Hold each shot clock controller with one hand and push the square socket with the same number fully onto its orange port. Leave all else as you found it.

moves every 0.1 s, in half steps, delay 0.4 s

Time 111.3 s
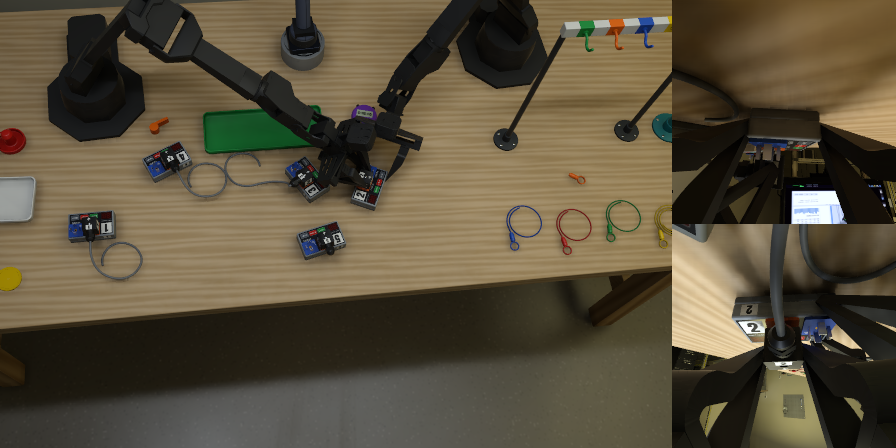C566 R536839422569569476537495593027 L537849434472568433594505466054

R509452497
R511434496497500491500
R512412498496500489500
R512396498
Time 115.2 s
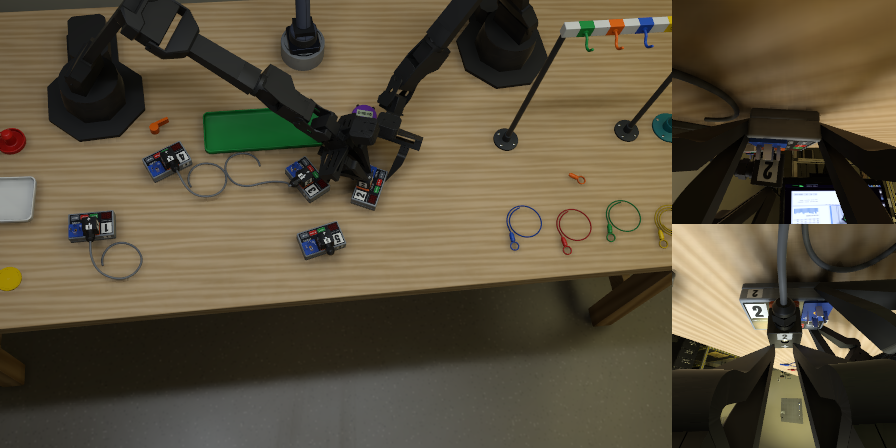C566 R535834422566571477536497593016 L537849434472568433594506466054

R468612511516508522500
hold
hold
hold
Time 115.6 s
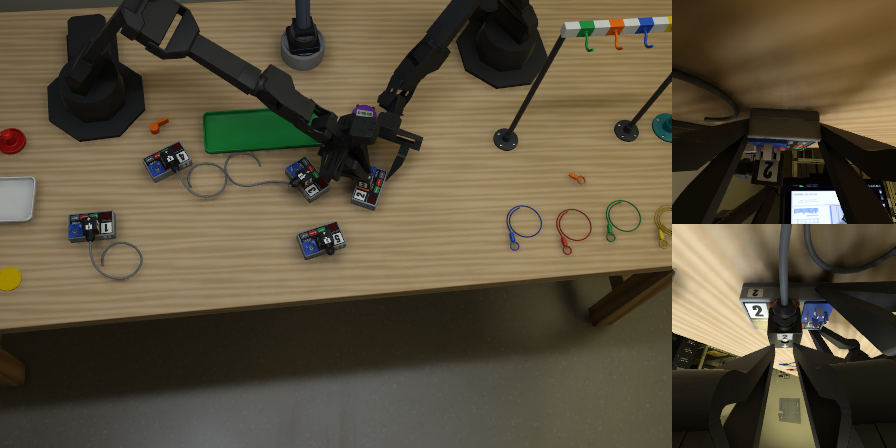C566 R535834422567571477534499594016 L537849434472568433594506466054

R468610511
hold
hold
R468612511520514521500
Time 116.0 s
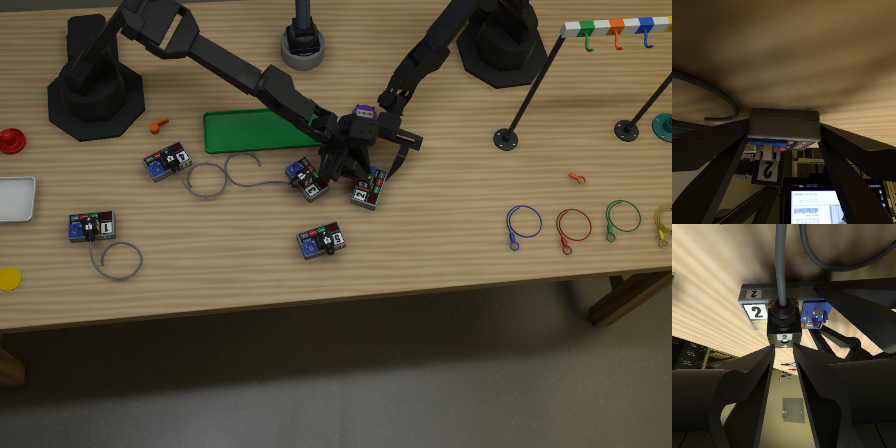C566 R535834422567571477537496593016 L537849434472568433594506466054

R468612511525518519500
R468612511508500525500
R469612513490476531500
R469612513501490527500
R468610511520512521500
R468610511514506523500
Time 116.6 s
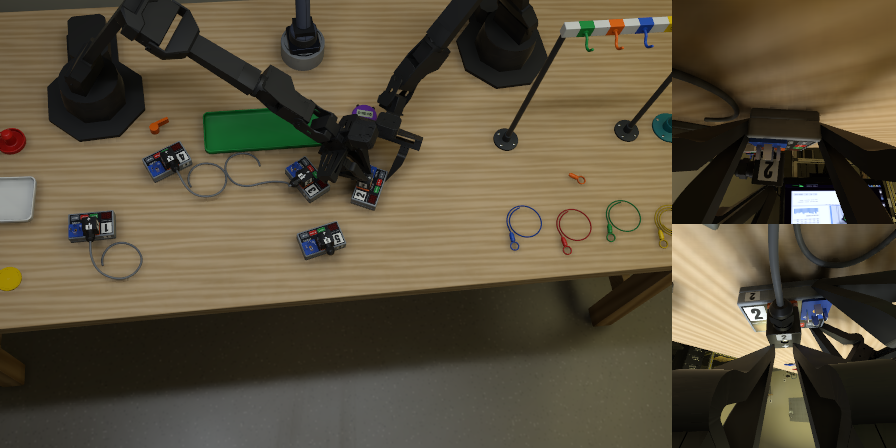C566 R535834422567571477541491591016 L537849434472568433594506466054

R468608511497486528500
R469606513505494526500
R468606511520514521500
R468606511512504523500
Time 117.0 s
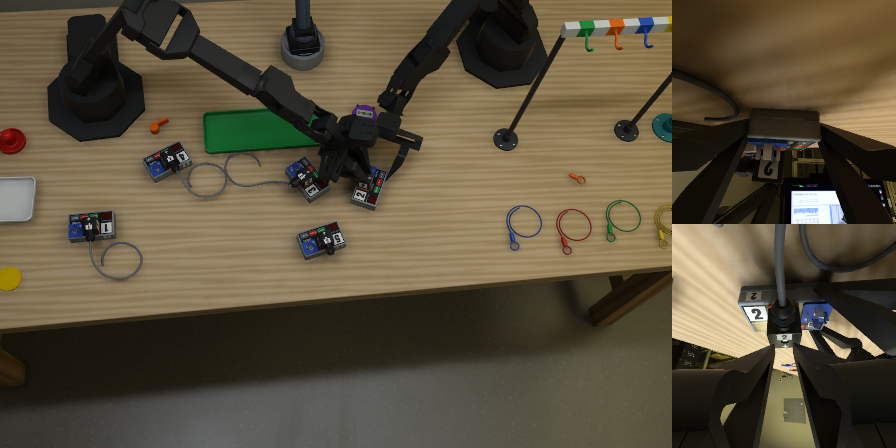C566 R535835422566571477539494592016 L537849434472568433594506466054

R468606511495482529500
R469606513495482529500
R468606511507498525500
R468606511516508522500
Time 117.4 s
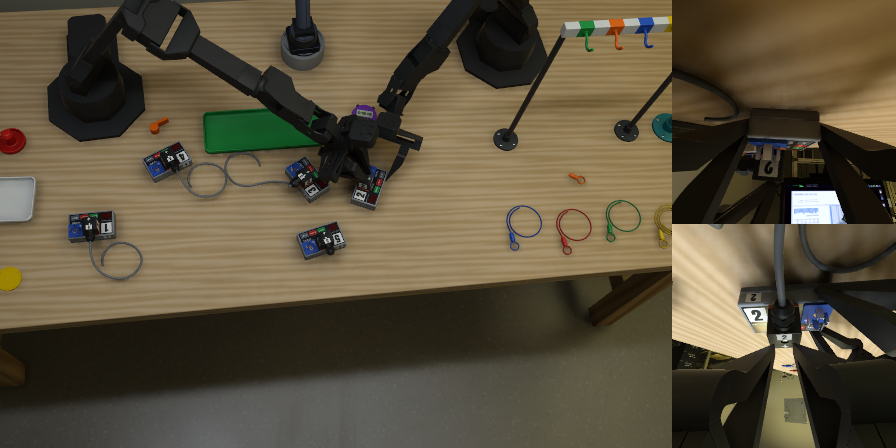C566 R535835422566571477539493592016 L537849434472568433594506466054

hold
hold
hold
hold
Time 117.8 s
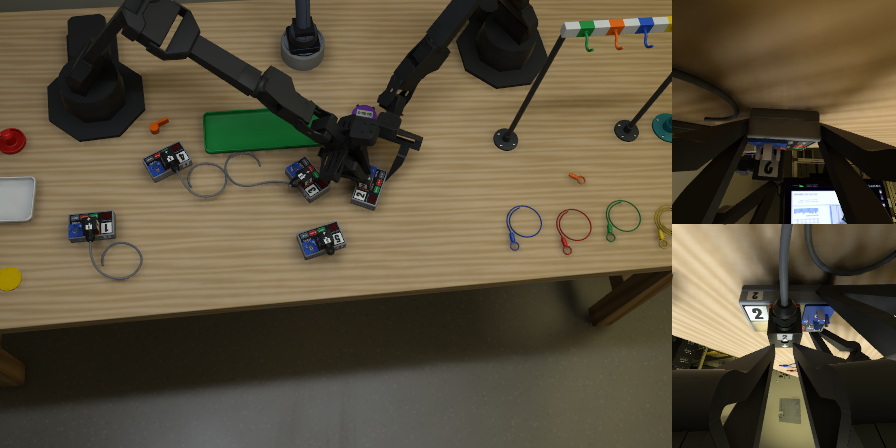C566 R535835422567571477536497593016 L537849434472568433594506466054

R484520508503500508540 L499492496498500501512
R493446505498500494540 L494480494497500503500
R482418508495500491540 L494478494495500504500
R469406521495498491540 L494476494
R454398526 L491468493494500506500
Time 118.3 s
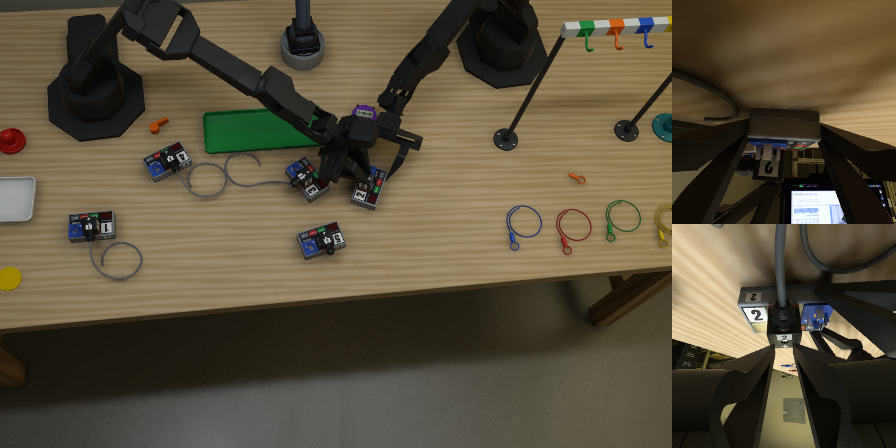C566 R535835422567571477537495593016 L537849434472568433594506466054

R441402527495500487500 L492462494
R441420525 L493452498494500506500
R450436520 L497440503
R469446513 L503420514493500509500
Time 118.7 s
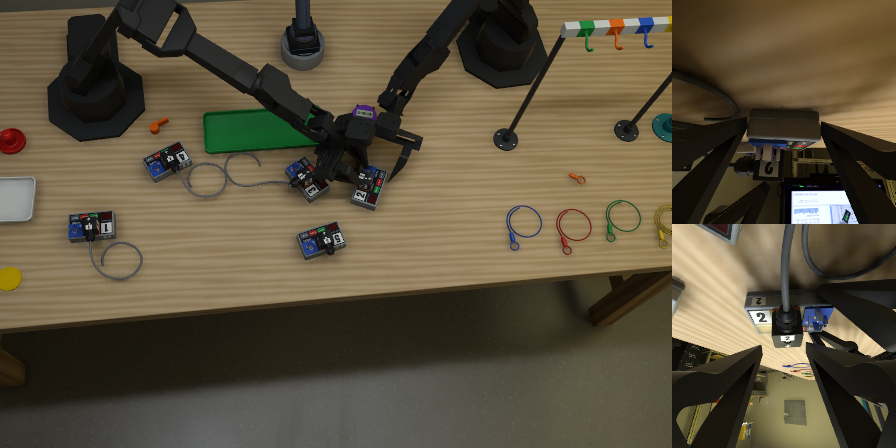C566 R533833422566572477537496593044 L537849434472568433594505466066

R484450508 L512406528
L526394544
L538392555
L545406556
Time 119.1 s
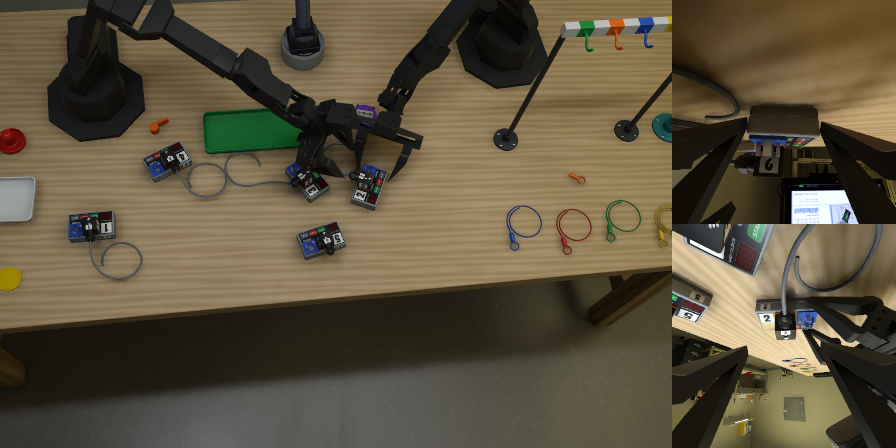C566 R523827426567571476537496593066 L537847434472568433594505466066

L545426550
L533446535
L520462521
hold
